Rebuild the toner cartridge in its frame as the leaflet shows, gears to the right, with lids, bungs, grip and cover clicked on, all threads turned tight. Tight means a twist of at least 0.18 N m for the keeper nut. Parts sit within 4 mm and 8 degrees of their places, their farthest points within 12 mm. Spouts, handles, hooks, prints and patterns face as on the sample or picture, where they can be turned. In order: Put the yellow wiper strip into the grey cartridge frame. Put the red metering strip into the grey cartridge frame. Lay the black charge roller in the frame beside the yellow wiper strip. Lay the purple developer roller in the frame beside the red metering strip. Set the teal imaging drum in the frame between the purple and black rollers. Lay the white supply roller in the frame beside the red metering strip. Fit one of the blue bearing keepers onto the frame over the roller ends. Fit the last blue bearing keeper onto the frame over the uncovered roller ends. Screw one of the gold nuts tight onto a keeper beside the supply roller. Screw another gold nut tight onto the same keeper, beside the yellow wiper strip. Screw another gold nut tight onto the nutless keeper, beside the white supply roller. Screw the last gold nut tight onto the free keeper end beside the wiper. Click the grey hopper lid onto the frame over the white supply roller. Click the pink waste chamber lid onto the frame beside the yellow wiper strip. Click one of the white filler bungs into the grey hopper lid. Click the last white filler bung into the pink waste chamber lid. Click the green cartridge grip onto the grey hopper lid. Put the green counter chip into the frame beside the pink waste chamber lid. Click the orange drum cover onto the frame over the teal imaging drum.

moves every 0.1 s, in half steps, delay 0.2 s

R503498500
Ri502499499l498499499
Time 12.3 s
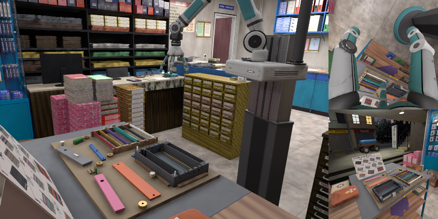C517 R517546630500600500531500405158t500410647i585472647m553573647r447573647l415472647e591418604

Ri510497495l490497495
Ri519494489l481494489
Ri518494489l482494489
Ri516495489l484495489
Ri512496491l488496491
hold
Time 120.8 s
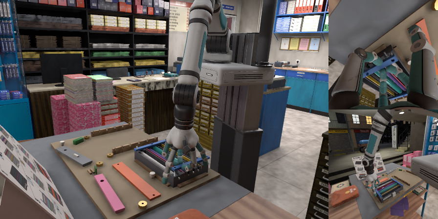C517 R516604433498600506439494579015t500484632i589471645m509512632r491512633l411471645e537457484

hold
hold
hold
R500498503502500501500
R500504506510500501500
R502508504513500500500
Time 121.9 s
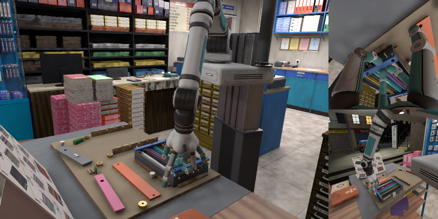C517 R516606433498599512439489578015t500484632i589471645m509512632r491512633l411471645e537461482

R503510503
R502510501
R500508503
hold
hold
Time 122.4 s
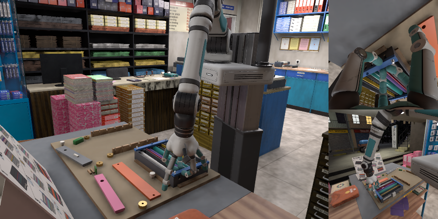C517 R516610433498599512439489578015t500484632i589471645m509512633r491512633l411471645e537463481

R502498501m501494497r500494497
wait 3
Rt500505497m500496498r500496498
Rt500501499m500499499r500499499
Rt500499500m500501500r500501500
Rm501501500r499501500
Rt500499500r499501500
Rt500498500m502501500
Rt500496500m503503500r497503500
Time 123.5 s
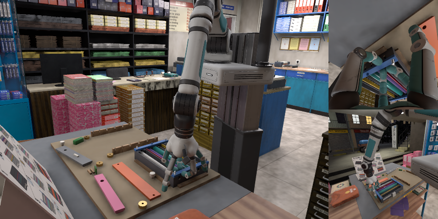C517 R516610433498599512439489578017t500482632i589471645m509513633r491513633l411471645e537464481

hold
Rt500498500i511496494m502503500r498503500l489497494
Ri513495492r499502500l487496492
R500494503i516494489l487496492
R502486504i512496491l488496492
R502480504i510497492l491497494
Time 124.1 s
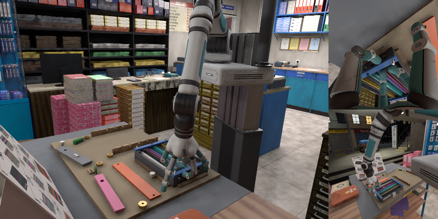C517 R516610433498599512439489578025t500479632i597469641m512516632r488516632l403469641e537464481

R502484504i507498495l492497493
Ri505499496
hold
Rl496499496
R500494503t500502500m499499500r501499500l496499496
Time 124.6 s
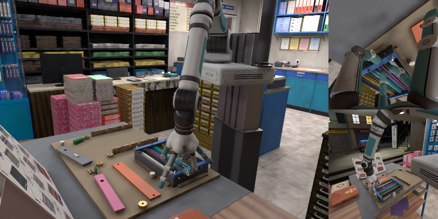C517 R516607433498599512439489578026t500479632i611464631m512517632r488517632l390464632e537461482

R496476505t500501499m499499499r501499499
R485462511t500503498i497501503m498498498r502497498l498499498
R455470530499500502500t500500501i500499500m499500500r501500500l496498496
R426488549497500503500t500502500i499500501m499499500r501499500l497499497
R409496559497500503500t500503499i497501503m498497499r502498499l500500499
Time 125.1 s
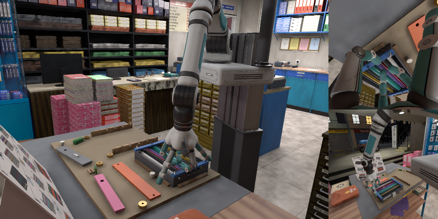C517 R514603434498599512439489578023t500480631i612464630m512516632r489515632l391465633e537458483

R405498561497500503500t500501500i501500499m500500501r500500501l496499497
R404498562496500505500t500499501l496499496
R404498562496500505500l493498493
R404496562498500506500l496499496
R405498561496500507500l498499498
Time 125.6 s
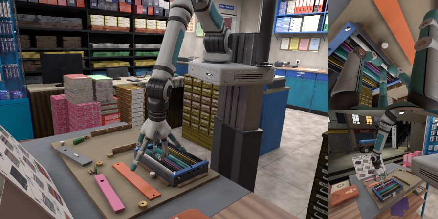C517 R490602448495599509439490579020t500482632i611464631m511515632r490515632l391465633e524455492

R405498561495500506500l498499498
R404498562495500506500
R404498562495502506500l496499496
R405498561495500506500
R405498561495500506500
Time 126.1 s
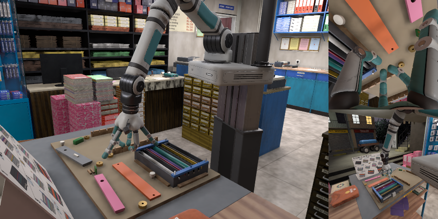C517 R464602464491599505439491579021t500481632i611464631m511515633r489515633l391465633e511455502

R404498562496500507500
R404498562496500507500
R405498561495500506500
R405496561495502506500
R405498564496502505500
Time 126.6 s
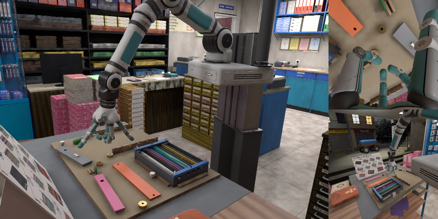C517 R438602480486599501440491579021t500481632i611464631m511515633r489515633l391465633e499459514

R404498562496500505500
R405498561495500506500
R405498561495500506500
R404498562496500505500
R404498562498500506500
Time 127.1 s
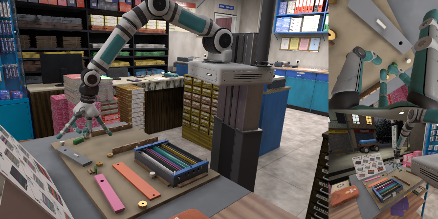C517 R411602496482598496441492580021t500481632i611464631m511515633r489515633l391465633e489467525

R405498561498500506500
R414504557496500505500
R427512548
R457522529497500503500
R485528511
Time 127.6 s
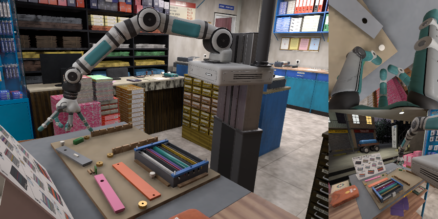C517 R385602511479597493441493580021t500481632i611464631m511515633r489515633l391465633e480482536

R500520503
R502508501
hold
hold
hold
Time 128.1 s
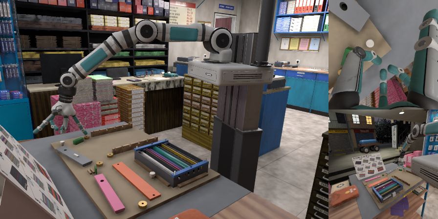C517 R379608515478597492441493581021t500481632i611464631m511515633r489515633l391465633e478492538

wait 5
R503498500
hold
hold
R503498503
R506502502
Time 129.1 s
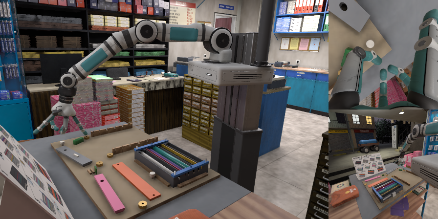C517 R379608515477597492441493581021t500481632i611464631m511515633r489515633l391465633e478492538

R507508504
R506512502
R506512502
R510506498
R517502496l498499498
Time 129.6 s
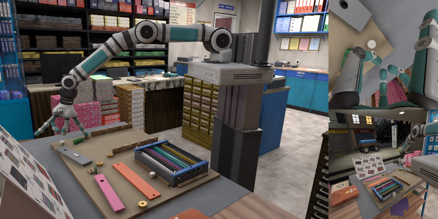C517 R380610515477597492441493581021t500481632i611464631m511515633r489515633l391465633e478493538

R521500494l497498497
R521498494
R511486496
R503470500l497498497
R502466501l497499497
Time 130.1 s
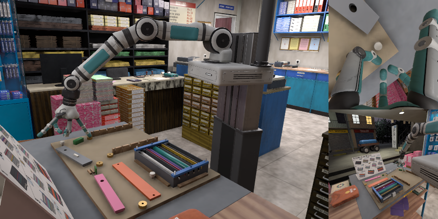C517 R384611514478597492441493580021t500481632i611464631m511515633r489515633l389464631e479490537

R503470503l498500498
R503482503
R502488501
hold
Rl497499497
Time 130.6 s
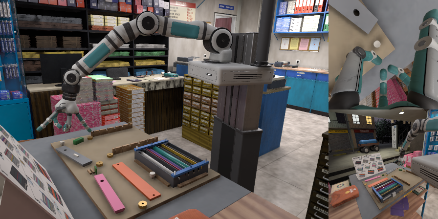C517 R384604514477597492441493581021t500481632i611464631m511515633r489515633l389464631e480484537

hold
hold
Rl498499498
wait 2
Rt500497503i501500499m502502503r498503503l501500501
Rt500485510i495502504m509513510r490513510l507503506
Rt500460518i489503509m526535518r474535518l517506513
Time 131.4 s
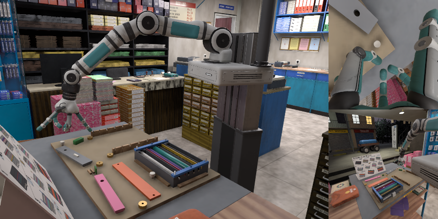C517 R384604514477597492441493581022t500481632i611464631m511515633r489515633l387463629e480484537

Rt500449514i483505511m534546513r468544514l519506513
Rt500453505i481506510m531542504r469543504l520506512
Rt500469497m519527496r480527496l514504507
Rt500481496m510514496r489515496
hold
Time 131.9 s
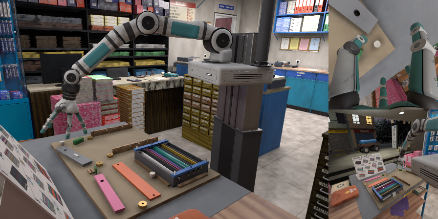C517 R384604514477597492441493581139t500424650i590471645m546563650r454563650l409470644e480484537

Rt500496499r498503499
Rt500498499
R503488503500494500500t500506499i496501500m498497499r502497499l504501500
R506470502501484498500t500510500i493502500m496494500r504494500l507502500
R519464509503466497500t500512500i491503500m495492500r506492500l509503500
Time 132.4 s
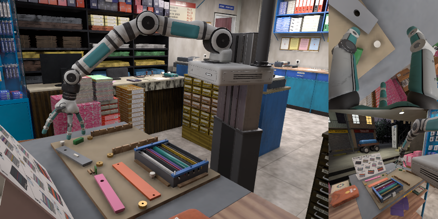C517 R384604514477597492441493580158t500411647i586472646m553573647r447573647l414472647e480484537

R539476516504442493500t500509500i490503500m494492500r506492500l509503500
R553490522505424491500t500506500i490503500m494492500r506492500l510504500
R553496522508416491500t500505500i490504500m494492500r506492500l510504500
R550496519509414492500t500504500i490504500m494491500r506492500l510504500
R549498516511414494500t500505500i489504500m493491500r506492500l510503500
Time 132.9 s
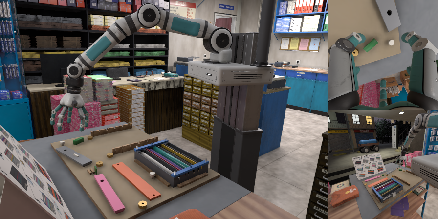C517 R393598517487598487410494543133t500426647i571477647m544560647r456561647l429477647e481476540

R548498518511414496500t500506500i489503500m493491500r506492500l510503500
R549502516513414498500t500507500i489503500m493492500r506492500l510503500
R549512516511416499500t500508500i489503500m494491500r506491500l511503500
R544528514513416500500t500508500i489504500m493491500r506491500l511503500
R532540512510428501500t500508500i489504500m493490500r507491500l511504500
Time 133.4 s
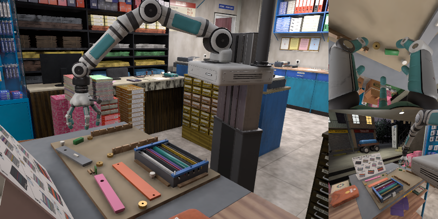C517 R406599521500600493406497465107t500435647i555482647m534548647r465549647l444482647e483471541

R516538506506452502500t500508500i489504500m493490500r507491500l511504500
R507528504503474503500t500509500i488504500m493490500r507491500l511504500
R503514503502488501500t500510500i488504500m493490500r507490500l511504500
R502506501t500511500i488504500m493490500r507490500l512504500
R502500501500500500500t500511500i489504500m493491500r507490500l512504500
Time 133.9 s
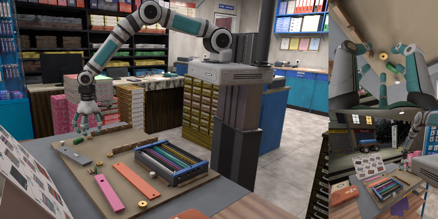C517 R411608523500600500433500426076t500448647i539487647m524534647r474536647l460487647e482472539

Rt500511499i490503499m493491499r507490499l512504499
Rt500511499i494502499m496495499r504494499l506502499
Rt500511500i496501500m497496500r504495500l505501500
Rt500511500r503497500
Rt500501500i497501499m498497499r502497499l504501499
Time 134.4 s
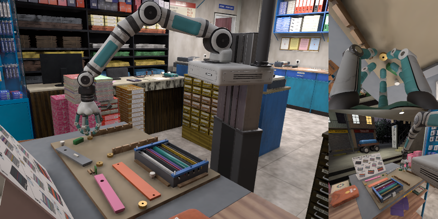C517 R412608523500600500434500425044t500465646i525492646m516522647r483523647l474492647e482473539

Rt500503498i492503496m495493496r506492496l509503496
Rt500502500i499500500m500499500r500499500l501500500
R502504501i502499501m501501501r499501501l498500501
R502518501t500502501l496499502
R502528501i499500500m499499500r501499500l501500500
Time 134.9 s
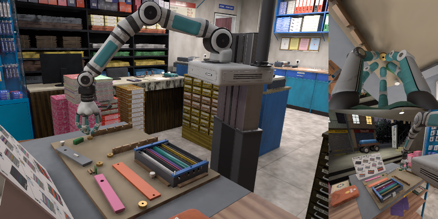C517 R411609523500600500434500425031t500473646i521493645m513517645r487517645l480493645e482473539

R502528501t500504498i493503497m496494497r505494497l507502497
R502522501t500502500i501500500m501501500r500501500l499500500
R500516503
R502510501
R502504501i502499501r498502501
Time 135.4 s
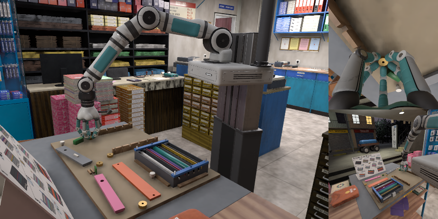C517 R411615523500600500433500425028t500476646i520494645m512517645r488517645l480494645e481478538

R502498501
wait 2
Rt500503500i498501500m498498500r502498500l503501500
Rt500505500i496501500m497497500r503496500l504501500
Rm497497500l505501500
Rt500505500i496501500m497496500r503496500l505501500
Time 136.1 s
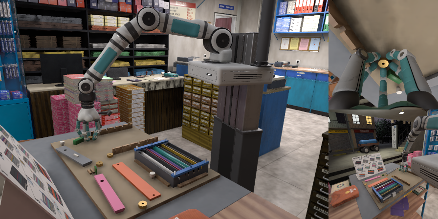C517 R411616523500600500433500425032t500476646i523492646m514519646r486520647l477493646e480480538

Rt500505500i496502500m498496500r503496500l505501500
Rt500503500i496502500m497496500r503496500l505502500
Rt500501499i498501499m499498499r502498499l502501499
Rt500505497i494502496m496494496r504494496l506502496
Rt500508495i489503494m493491493r507490493l511503493
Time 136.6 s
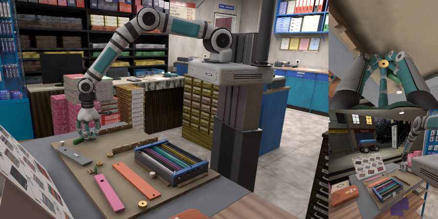C517 R411616523500600500433500425022t500482647i519494647m511516647r489516648l483494647e480479538

hold
Rm494492495l510503495
R502494501i491504495
R502482501500494500500
R503460500500484500500
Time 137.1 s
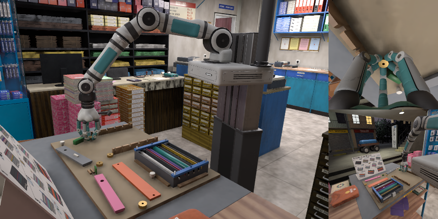C517 R411616523500600500433500425020t500482646i518494646m511515646r489514647l484495646e480480538

R514440493500464500500
R532422478500436500500
R554424462500414500500
R573448446500402500500
R585478438500394500500
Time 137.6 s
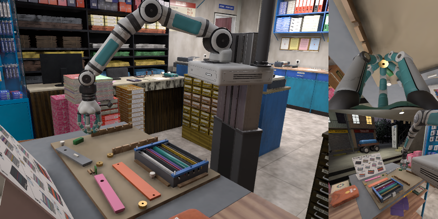C517 R414605521500600500456500410020t500482646i518494646m511515646r489514647l484495646e484469537

R585492436500392500500
R582496439500392500500
R581498440501392498500
R582498441501390498500
R581498440498390499500
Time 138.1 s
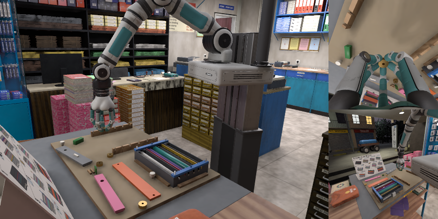C517 R433598506499600500540500408020t500482646i518494646m511515646r489514647l484495646e494454528

R583498440498392499500
R586498437498392499500
R590498435500396500500t500507497r508492494l510502495
R590498435500408500500
R575502446498428499500
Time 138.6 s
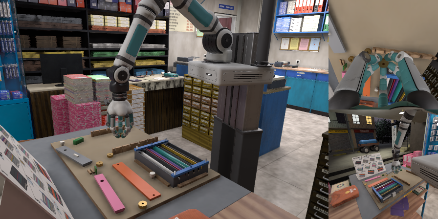C517 R458598488500600500600500496020t500482646i518494646m511515646r489514647l484495646e504449517

R547510467498456499500
R522512487498478499500
R508508497
R506502500498498499500
hold
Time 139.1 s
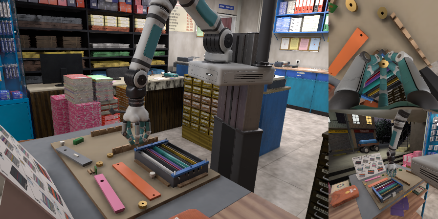C517 R474600476500600500586500550020t500482646i518494646m511515646r490514646l484494646e511448509

hold
R500498503
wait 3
R500500503
R500504503
R500508503
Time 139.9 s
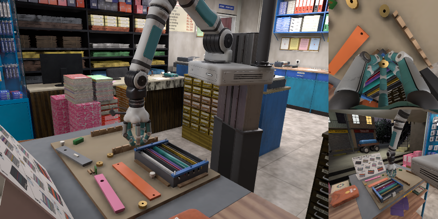C517 R474600475500600500586500551020t500482646i518494646m511515646r490514646l484494646e511448509

R500510503
R500510503
R502510504
R503506503
R500502503
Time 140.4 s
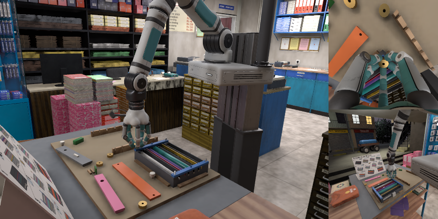C517 R474603475501600500586500551020t500482646i518494646m511515646r490514646l484494646e510450508

hold
hold
R500502503500504500500t500508496i489504495m493491495r508491494l512501494
R500502503500510500500t500509495i488504494m492490494r509490493l513502493
R500502503500520500500m492490493
R502502504500536500500
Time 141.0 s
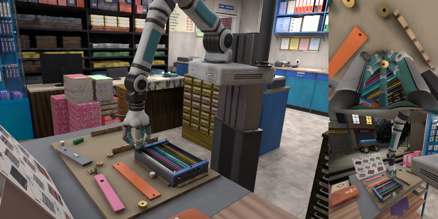C517 R474604475500600500586500551020t500483646i518494646m511515646r490515646l484495646e509451508

R502500504502564501500
R500500503502590501500
R500500503500604500500
R502500504500608500500
R502500504500608500500
